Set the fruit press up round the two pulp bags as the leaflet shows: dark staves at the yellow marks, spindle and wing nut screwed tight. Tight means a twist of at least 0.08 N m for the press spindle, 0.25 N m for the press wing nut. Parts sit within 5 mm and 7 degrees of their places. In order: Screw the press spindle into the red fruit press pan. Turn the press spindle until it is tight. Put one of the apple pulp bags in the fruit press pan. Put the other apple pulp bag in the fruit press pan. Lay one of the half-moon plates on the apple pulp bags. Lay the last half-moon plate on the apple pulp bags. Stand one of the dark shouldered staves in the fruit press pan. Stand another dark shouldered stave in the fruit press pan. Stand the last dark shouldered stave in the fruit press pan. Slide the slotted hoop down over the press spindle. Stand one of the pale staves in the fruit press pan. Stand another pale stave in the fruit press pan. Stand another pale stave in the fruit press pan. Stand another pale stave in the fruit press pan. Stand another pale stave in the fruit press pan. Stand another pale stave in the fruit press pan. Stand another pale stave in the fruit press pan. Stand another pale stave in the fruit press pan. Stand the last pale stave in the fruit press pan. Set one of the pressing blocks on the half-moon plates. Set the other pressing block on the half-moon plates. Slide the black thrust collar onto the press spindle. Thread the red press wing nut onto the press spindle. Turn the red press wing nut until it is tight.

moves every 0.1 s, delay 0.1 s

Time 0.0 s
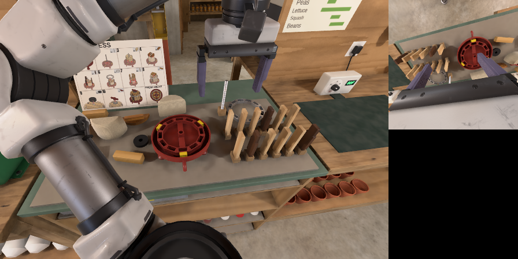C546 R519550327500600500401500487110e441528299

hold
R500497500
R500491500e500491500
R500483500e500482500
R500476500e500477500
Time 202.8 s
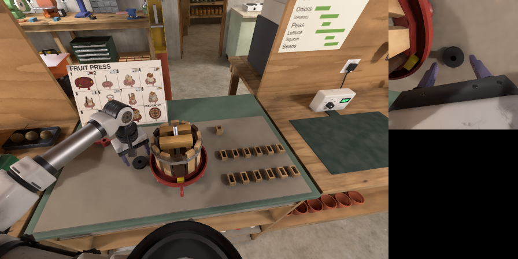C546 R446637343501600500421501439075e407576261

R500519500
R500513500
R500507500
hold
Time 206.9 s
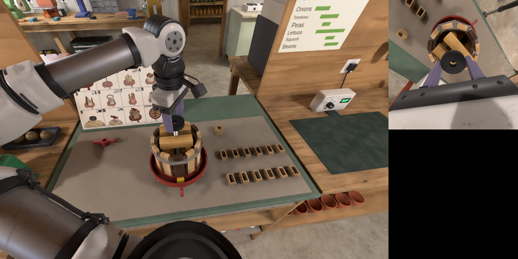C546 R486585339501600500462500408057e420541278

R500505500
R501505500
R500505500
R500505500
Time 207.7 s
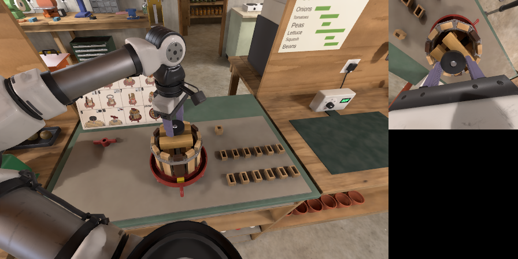C546 R486590339501600500462500408057e419543279

R500505499
R500505500
R500505500
R500505500
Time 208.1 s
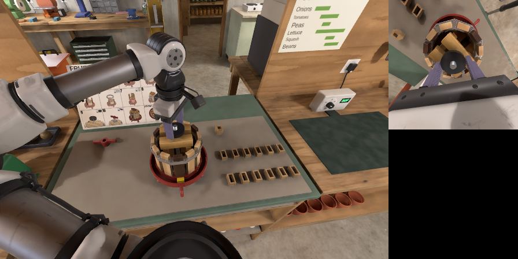C546 R486592339501600500462500408057e419544279

R500505500
R500505500
hold
R500499500
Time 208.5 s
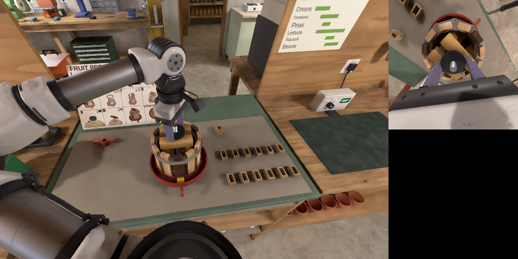C546 R486595339500600500462500408057e418545279

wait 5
R500500500500500500511
hold
hold
hold
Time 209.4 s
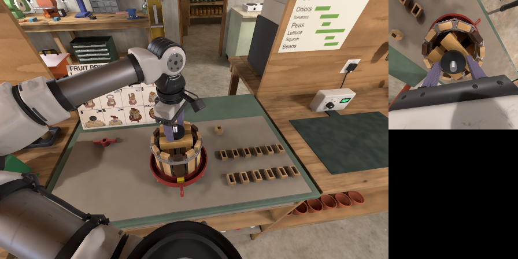C546 R486595339501600500462500408068e418545279

hold
R500492500
R499482500
R492480502
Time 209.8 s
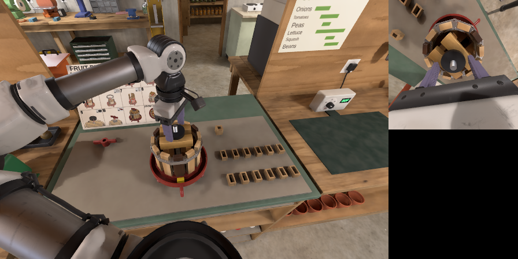C546 R486594339501600500462500408068e419544279

R483487506499499501482
R469499511499496501500
R457508515500491500500
R449514517500485500500
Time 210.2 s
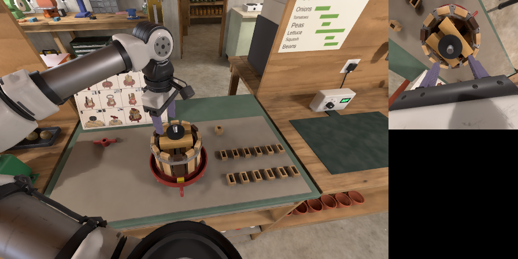C546 R476589342500600499465499406068e418544277

R446517518500479500500
R446520518500476500500
R447521518501476500500
R447522518501476501500
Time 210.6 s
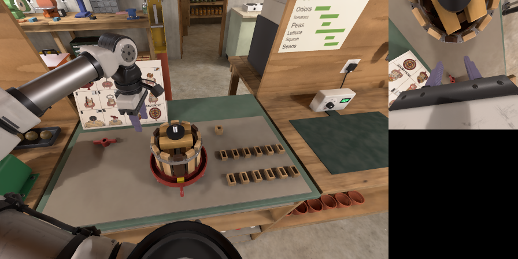C546 R455596350501600499495499400050e414549271

R447522518500476501500
R448522518500476501500
R448523519501477501500
R449525518501480500500
